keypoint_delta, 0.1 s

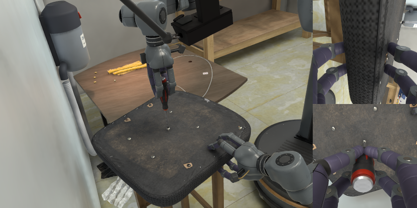R -45 504 854, 0 100 0, 30 0 -95, 0, tips 23 -10 176, 22 8 175, -22 6 174, -22 -10 175. L 125 706 724, -55 42 72, -26 -91 33, 64, tips 23 46 175, 22 -37 175, -22 -36 175, -22 45 175. Camera 873, -7 54 84, 99 14 0

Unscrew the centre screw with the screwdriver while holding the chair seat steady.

R500502500492500495507500504t499510496i500484493m500486493r499516493 L499500501505517494498490502t499468492i499543483m499543481r499452486
